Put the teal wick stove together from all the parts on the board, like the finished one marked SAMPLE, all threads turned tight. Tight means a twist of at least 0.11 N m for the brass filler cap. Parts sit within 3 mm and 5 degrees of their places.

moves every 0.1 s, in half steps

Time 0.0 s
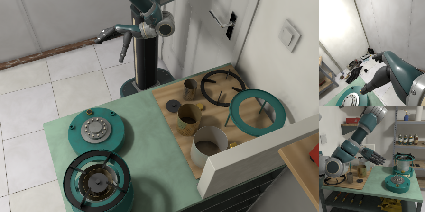C557 R456724454441556442423482561096t515488623i521606624m504606625r487607622l472604602e449651484

R500498503
R500494503
R502482504e498484499
R502466504e500466497
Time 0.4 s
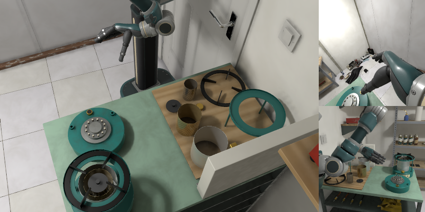C557 R456722454441556442423482561096t515488623i521606624m504606625r487607622l472604602e448650484

R502450504e497454500
R500442503e492452506
R500446503e495454503
R500450503e497456500
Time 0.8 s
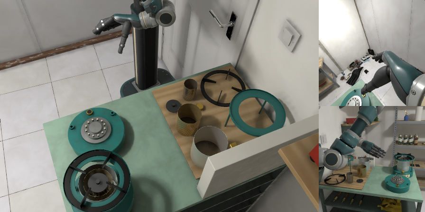C557 R456711454441556442423482561096t515488623i521606624m504606625r487607622l472604602e448640485

R502456504e500458497
R502456504e498458499
R502460504e498460496
R500470503e502464491
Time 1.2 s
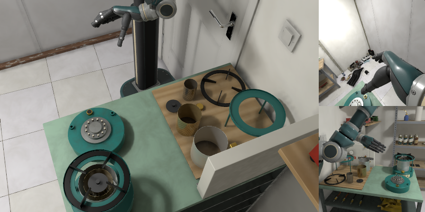C557 R456703454441556442423482561096t515488623i521606624m504606625r487607622l472604602e448631485

R500486503e502482491
hold
hold
hold
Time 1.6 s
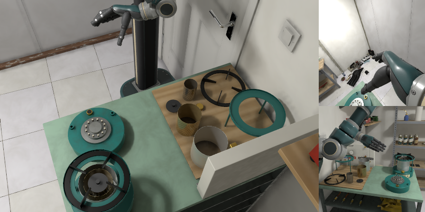C557 R456702454441556442423482561096t515488623i521606624m504606625r487607622l472604602e449629484

hold
hold
B499497497
B495489491
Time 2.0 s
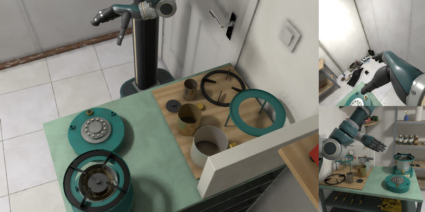C557 R455702454441556442423482561096t515488623i521606624m504606625r487607622l472604602e448629484

B490477481
B486467473
B482459466
B481456463
